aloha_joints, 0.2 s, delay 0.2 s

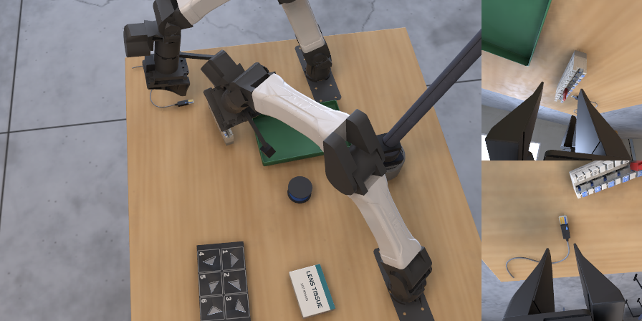R joints 0 20 94 56 90 1, 419 -298 61, 18 0 -98, 0 100 0, 32. L joints 58 41 61 51 79 -16, 318 -151 75, 8 -48 -88, 98 22 -3, 48. Camera 455 545 1169, -10 -48 -87, -97 24 -2
[1.015, 0.718, 1.062, 0.889, 1.386, -0.284, 0.64, 0.007, 0.346, 1.642, 0.973, 1.575, 0.010, 0.43]

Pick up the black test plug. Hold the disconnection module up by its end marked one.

[0.998, 0.764, 1.038, 0.889, 1.374, -0.338, 0.64, 0.014, 0.359, 1.675, 0.918, 1.574, 0.018, 0.43]
